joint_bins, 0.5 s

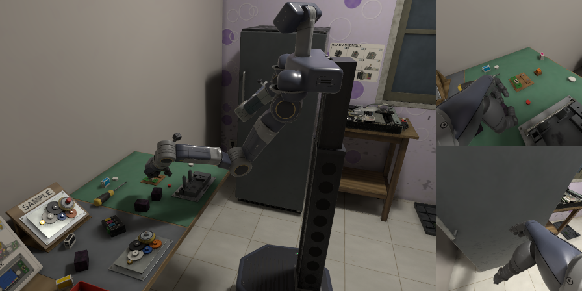R joints 36 50 71 85 -36 -55 31, 180 -765 136, 40 -36 -85, -67 -75 0, 96, tips 15 -12 123, 21 106 124, 4 106 125, -13 107 122, -28 104 102. L joints -6 37 38 75 23 -95 -32, 561 198 101, -14 -45 -88, -95 30 0, 12, tips 18 -28 106, 17 -66 108, 6 -43 74, -10 -40 66, -21 -39 59. Torso joints 633. Base. Camera 130 1273 733, 16 -90 -40, -98 -18 1

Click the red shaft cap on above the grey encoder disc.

128 128 128 128 128 128 128 255 128 128 128 128 128 128 128 128 128 128 128 128 128 128 128 122 132 116 84 134 147 99 32 128 128 128 128 128 128 128 128 128 128 128 128 128 128 128 128 128 128 128
